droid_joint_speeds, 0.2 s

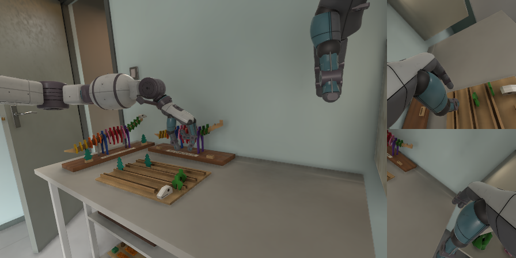R joints 44 139 -41 116 -32 21 155, 518 -620 326, 0 0 -100, 100 0 0, 119, tips 21 -14 152, 30 130 154, 6 130 155. L joints 111 21 -86 95 83 -54 -4, 703 -181 136, 1 0 -100, -23 97 0, 15, tips 21 -33 153, 23 -82 155, 8 -54 93. Torso joints 386. Base. Camera 90 -601 338, 84 51 -18, 51 -86 -6

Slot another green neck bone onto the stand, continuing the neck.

[-0.03, -0.01, 0.00, 0.00, -0.01, -0.02, 0.00, 0.00, 0.000, 0.000, 0.000, 0.000, 0.000, 0.000, 0.000, 0.000, 0.000, -0.20, -0.02, -0.04, 0.02, 0.29, 0.02, -0.72, 0.88, 0.000, 0.000, 0.000, 0.000, 0.000, 0.000, 0.000, 0.000, 0.000, 0.010, 0.000, 0.000, 0.00]
